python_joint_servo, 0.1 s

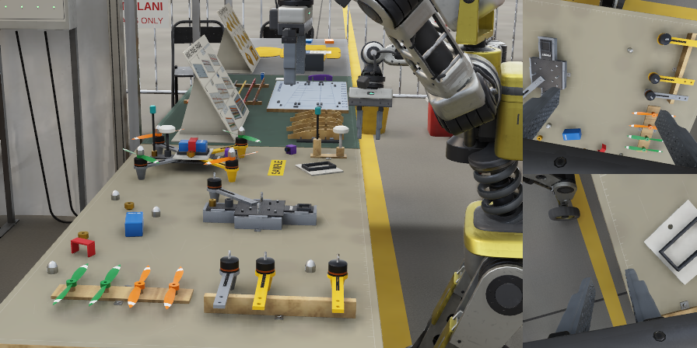R joints 113 103 -114 111 -83 90 -86, 292 -449 96, -1 21 -98, 100 9 1, 36. L joints 152 43 -121 105 -45 96 -124, 352 195 361, 0 0 -100, -7 100 0, 110. Torso joints 422. Base. Camera 32 1699 619, 24 -93 -28, -97 -25 0
right.servo_j([1.975, 1.805, -1.984, 1.942, -1.456, 1.564, -1.505])
right.gripper.move(0.036)
left.servo_j([2.660, 0.745, -2.105, 1.827, -0.788, 1.678, -2.163])
left.gripper.move(0.110)
torso.move(0.422)
base.move(0.000, 0.000, 0.000)

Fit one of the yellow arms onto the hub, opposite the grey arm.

right.servo_j([1.975, 1.805, -1.982, 1.942, -1.455, 1.566, -1.505])
left.servo_j([2.614, 0.907, -2.086, 1.989, -0.891, 1.670, -1.892])
left.gripper.move(0.072)
